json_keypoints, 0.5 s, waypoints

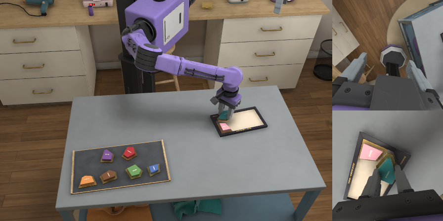R 531 -271 46, 0 0 -100, -99 16 0, 34. L 551 211 340, 0 0 -100, 1 -100 0, 94. Base. Camera 821 -1257 1078, -36 60 -71, 86 51 0
{"right": {"points": [531.4, -271.4, 166.0, 558.0, -275.5, 46.0, 504.9, -267.0, 46.0]}, "left": {"points": [550.8, 210.6, 460.3, 551.7, 153.7, 340.3, 550.8, 267.7, 340.4]}, "base": [0.0, 0.0, 0.000]}

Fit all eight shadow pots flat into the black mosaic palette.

{"right": {"points": [530.9, -271.3, 149.3, 554.7, -275.0, 29.3, 507.4, -267.3, 29.2]}, "left": {"points": [551.2, 211.1, 460.7, 552.1, 154.2, 340.7, 551.2, 268.2, 340.7]}}
